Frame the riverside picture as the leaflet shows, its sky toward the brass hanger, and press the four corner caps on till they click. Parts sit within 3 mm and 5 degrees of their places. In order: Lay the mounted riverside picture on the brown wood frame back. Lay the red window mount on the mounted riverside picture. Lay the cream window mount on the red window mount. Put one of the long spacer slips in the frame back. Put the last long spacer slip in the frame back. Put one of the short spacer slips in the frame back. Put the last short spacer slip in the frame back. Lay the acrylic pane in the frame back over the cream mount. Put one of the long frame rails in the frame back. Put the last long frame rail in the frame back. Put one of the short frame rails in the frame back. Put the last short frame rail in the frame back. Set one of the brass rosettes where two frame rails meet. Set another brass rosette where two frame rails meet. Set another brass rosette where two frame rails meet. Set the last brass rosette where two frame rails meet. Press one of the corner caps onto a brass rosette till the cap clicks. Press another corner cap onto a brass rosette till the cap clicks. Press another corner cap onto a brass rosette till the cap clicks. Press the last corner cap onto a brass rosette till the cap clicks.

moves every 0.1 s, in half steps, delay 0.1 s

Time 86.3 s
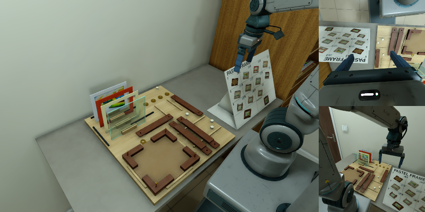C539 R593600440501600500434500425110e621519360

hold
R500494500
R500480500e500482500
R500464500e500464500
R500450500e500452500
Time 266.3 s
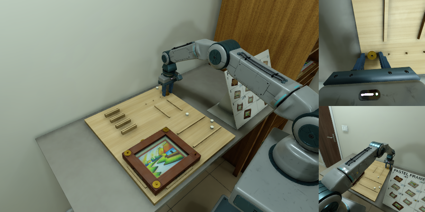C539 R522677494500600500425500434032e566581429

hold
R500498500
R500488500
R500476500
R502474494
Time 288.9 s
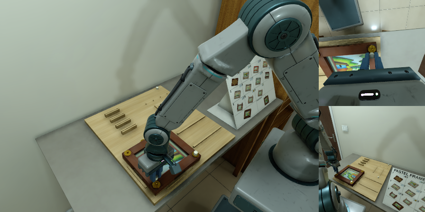C539 R506661348501600499424500434015e554527345

hold
hold
hold
hold
hold
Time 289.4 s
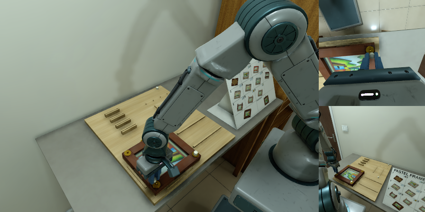C539 R505662347500600499424500434015e552529344

R506502502
R511504502501500498500
R511506498
R510508492
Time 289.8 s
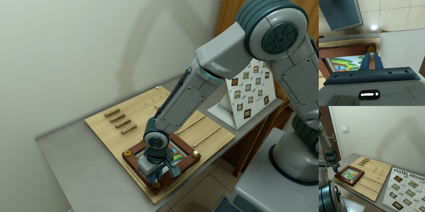C539 R507662347501600499424500435015e552529344

R507508493
R504506498
R500506500
R499510502
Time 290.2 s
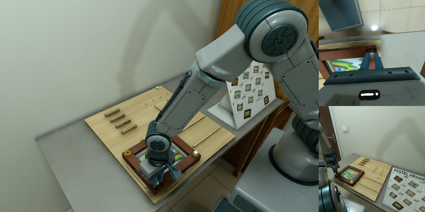C539 R508664346501600499424500434015e552529343

R500514500
R500516500
R500516500
R500514500
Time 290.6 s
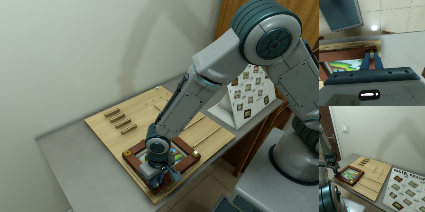C539 R508666346501600499424500434015e550531343

R500516500
hold
R502510501
R500502500
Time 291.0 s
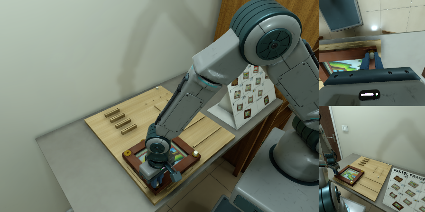C539 R508666346501600499424500435015e550531343

hold
R500500500
hold
hold
R500500500500500500514
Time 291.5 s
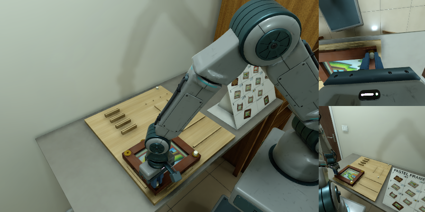C539 R508666346501600500424501435015e550531343

hold
hold
hold
R502492501
R502478501
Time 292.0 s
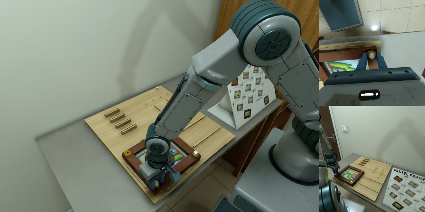C539 R508666346501600500424501435029e550531343

R503468507
R505472510
R509476523
R515476536
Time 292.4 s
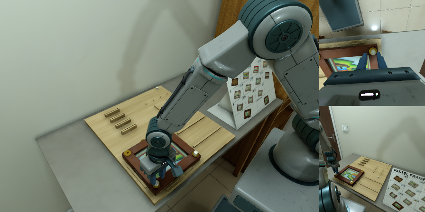C539 R508661348501600500424500435029e553528344

R516478541
R515486536
R514496540
R522502562
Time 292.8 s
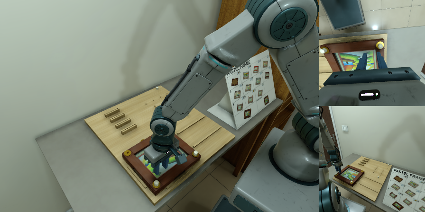C539 R512657356501600499424500434029e557524349

R534504591
R541504613
R547506626
R548506631
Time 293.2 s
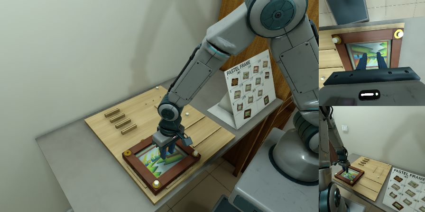C539 R518658374501600499424500434029e558523358

R548506631
R549504630
R549504630
R549506630
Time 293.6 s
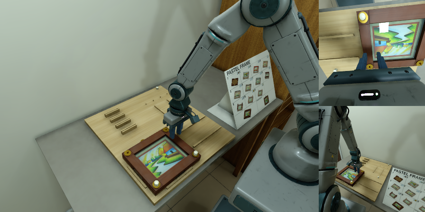C539 R528659400501600499424500434029e563524375

R549506630
R550506628
R547506623
R541506613
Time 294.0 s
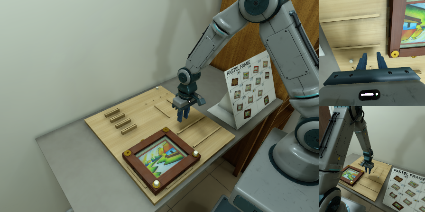C539 R538660426501600499424500434029e569527391

R533504588
R522502557
R515508539
R514520538
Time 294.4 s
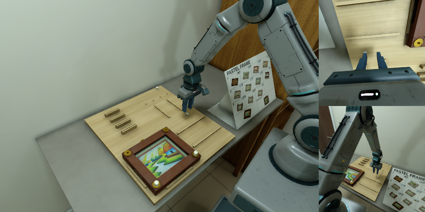C539 R544661442501600499424500435029e573530402

R515526539
R513522532502500501500
R509520520
R502526511
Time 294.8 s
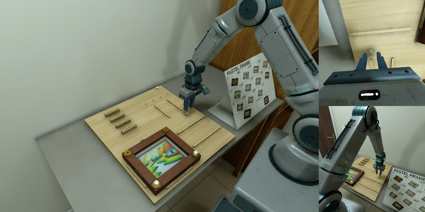C539 R546666449501600499425500434029e574535407

R500526507
R501514503
hold
hold
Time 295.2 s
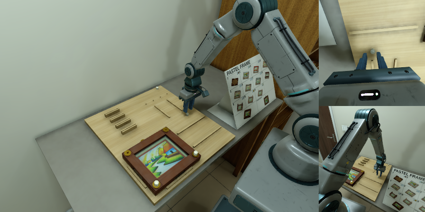C539 R546670450500600499425500434029e573538410

hold
hold
R499506497
R500514496
R500524493
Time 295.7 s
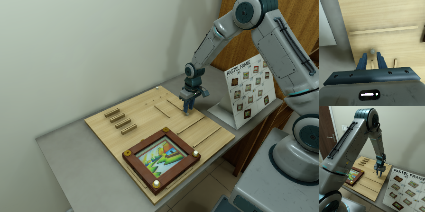C539 R546670450500600499424500434029e573538410

R500528496
R499526497
R500520500
R500510500
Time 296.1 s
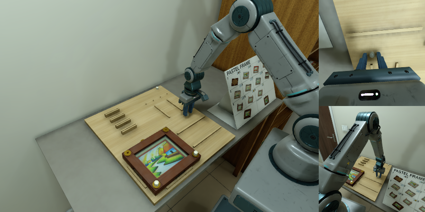C539 R546676449501600499424500434029e571542412

hold
hold
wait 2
R500500500500500500471
hold
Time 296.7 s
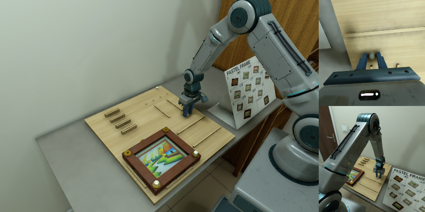C539 R546676449500600499424500434029e571542412

hold
hold
R500492500
R498480499
R496472495
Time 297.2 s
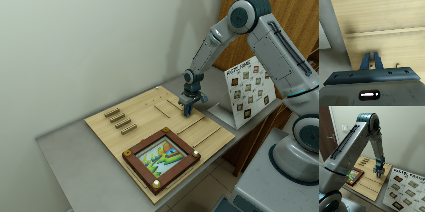C539 R546676449500600499424500434015e571542412

R492476490
R485478483
R477472473
R472472470
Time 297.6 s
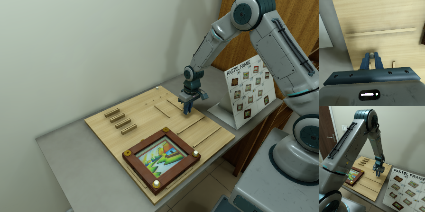C539 R545671447500600499424500435015e571538409

R479480474
R475486472
R463484457
R443478437
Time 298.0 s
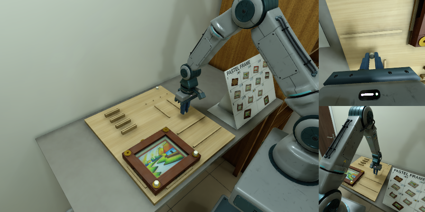C539 R539666441500600499424500435015e568534402

R428472420
R429472418
R439476429
R454484449
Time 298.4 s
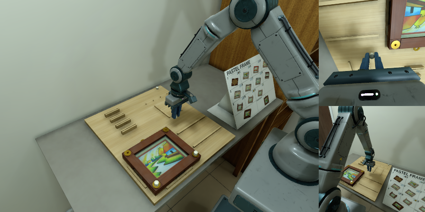C539 R527662427501600500425500434015e564531392

R471492467
R477500473
R473506468499500502500
R471510467
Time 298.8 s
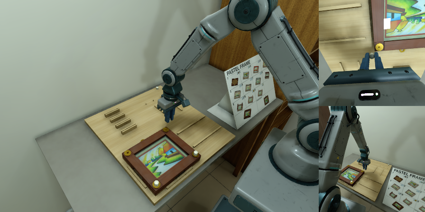C539 R519660418501600500424500435015e560531386

R481510478
R491508492
hold
hold
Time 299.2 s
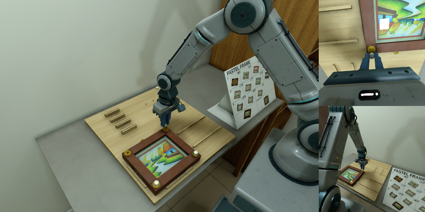C539 R516662414500600499424500434015e558532385

hold
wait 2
R504502498
R509506494499502497500
R512508493
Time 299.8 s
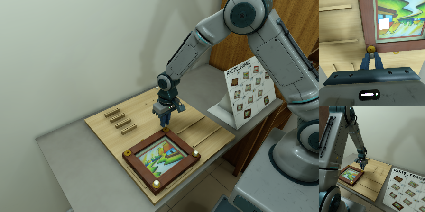C539 R516662414500600499424500434015e558532385

R510508492
R506506494
R502506497
R500508500
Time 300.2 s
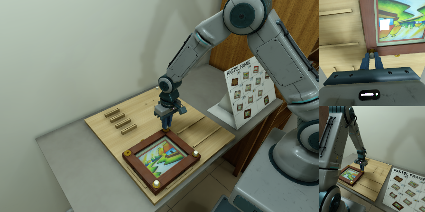C539 R518663413501600499424500435015e557532384

R500510500
R500514500
R500516500
R500516500
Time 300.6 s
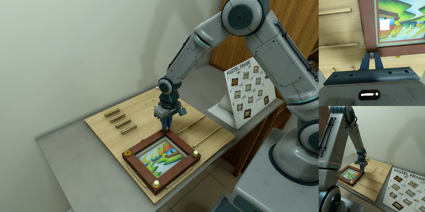C539 R518666413501600499424500435015e556534385

R500516500
hold
hold
R502508501
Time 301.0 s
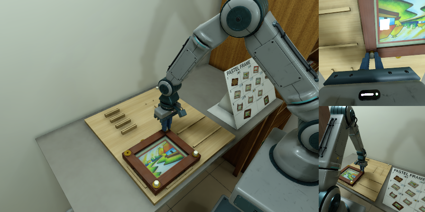C539 R518666413501600499424500435015e556534385

R502502501
hold
hold
R500500500
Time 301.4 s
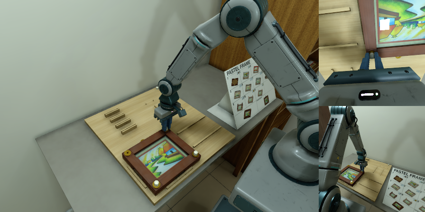C539 R518666413501600499424500435015e556534385

hold
hold
hold
R500500500500500500514
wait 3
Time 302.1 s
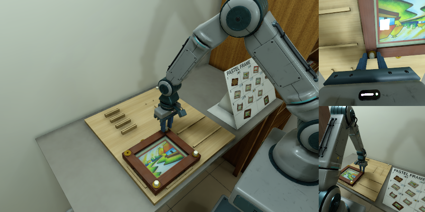C539 R518666413501600499424500435029e556534385

hold
R502488501
R501474503
R501466506
R501468510
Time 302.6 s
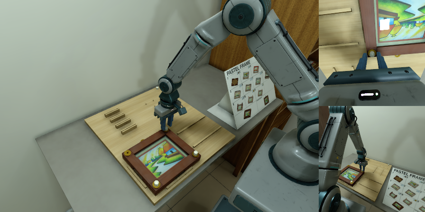C539 R518663413501600499424500435029e557532385

R500466522
R500460529
R500456533502500501500
R499460531
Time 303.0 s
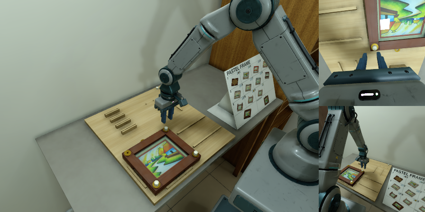C539 R518656417501600499424500435029e561529384

R501468532
R500472536
R501460553502500501500
R499446575
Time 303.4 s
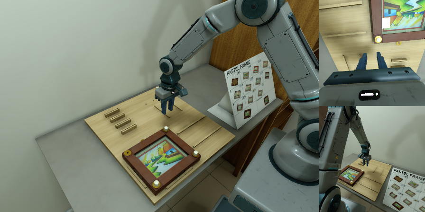C539 R518648426501600500424501435029e565526386

R500432595502500504500
R501428605
R500422610503500502500
R500422610
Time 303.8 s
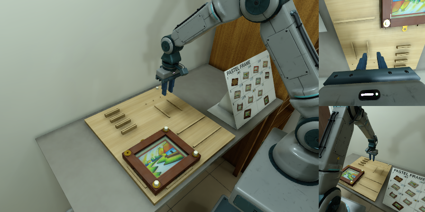C539 R518635443499600501424500435029e569526391

R500424610503500502500
R500424610
R500424610503498502500
R500424607503498502500
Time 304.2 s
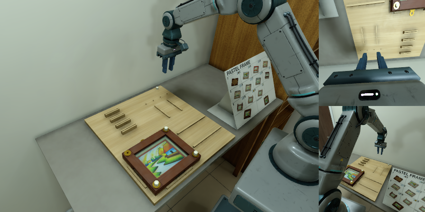C539 R518619466498600503424500435029e571530399

R500430600503500502500
R500436593503500502500
R499452571
R498470547
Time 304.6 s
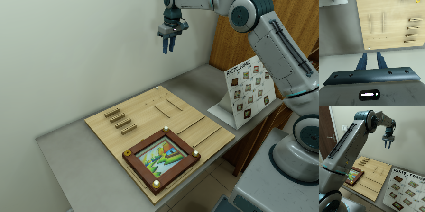C539 R518606486496600505424500435029e570540410

R499484538502500501500
R498490544
R499494545502500501500
R499500535501500503500
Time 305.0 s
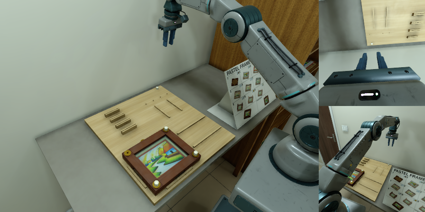C539 R518602496496600505424501435029e569554420

R500500519
hold
hold
hold
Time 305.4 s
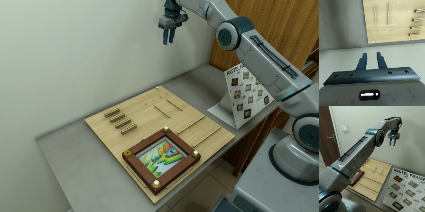C539 R518602498495600506424500435029e569560423

hold
B503500500
B513500500
B527500500
B535500501
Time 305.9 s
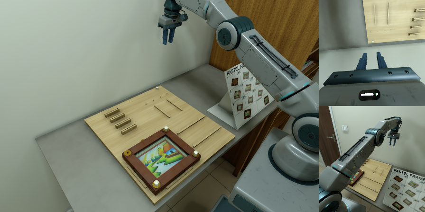C539 R516601500495600506424500435029e565560426

B532500501
B518500500
hold
hold
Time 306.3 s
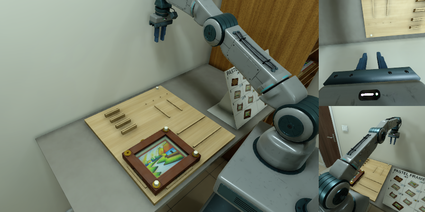C539 R507603507495600505424500435029e558560432

hold
hold
hold
hold
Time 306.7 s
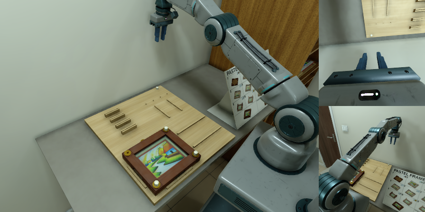C539 R508602507495600506424500435029e559560431

hold
hold
R500514500
R500532500
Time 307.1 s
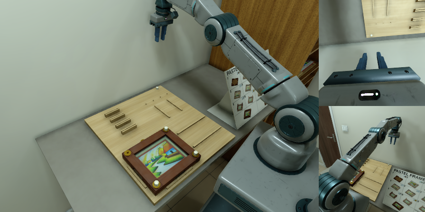C539 R508602507495600506424500435029e559560431

R500556500
R500574500
R500584500
R500584500
